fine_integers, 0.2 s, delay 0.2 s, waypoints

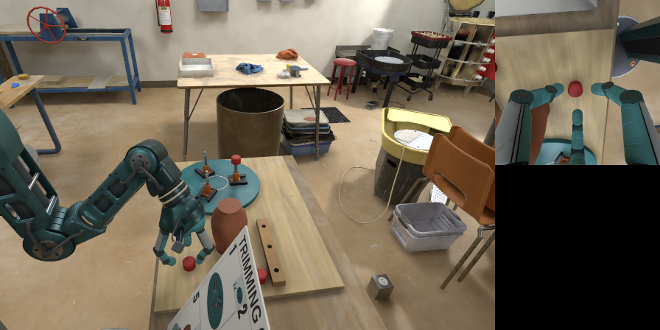R 337 -176 62, -2 0 -100, -44 90 1, 51, tips 0 -34 152, 29 17 152, -29 17 152. Base. Camera 147 -601 608, 54 63 -56, 77 -63 3
33748,-17571,6199,7116,-30379,-64,5059,0,-3367,15249,2905,1677,15221,-2908,1679,15224,0,0,0

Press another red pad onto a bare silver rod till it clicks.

34027,-17619,4489,7119,-30380,-60,2881,0,-2140,15250,1878,1062,15223,-1881,1063,15226,47,0,4
